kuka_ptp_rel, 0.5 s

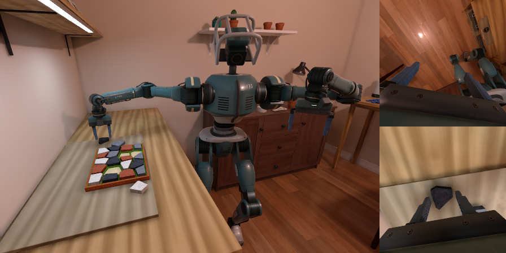R joints 92 134 -94 82 -91 87 -70, 19 -714 44, 0 0 -100, -31 95 0, 60. L joints 96 57 -73 122 -74 107 38, 357 223 186, -1 0 -100, -50 -87 0, 110. Torso joints 351. Base. Camera 1005 -291 462, -93 6 -36, 7 100 -1

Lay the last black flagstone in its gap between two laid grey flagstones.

R: PTP_REL {A1 0.43, A2 -0.22, A3 -1.52, A4 -0.50, A5 -0.10, A6 -1.18, A7 -0.20}
R: GRIP(44.3)
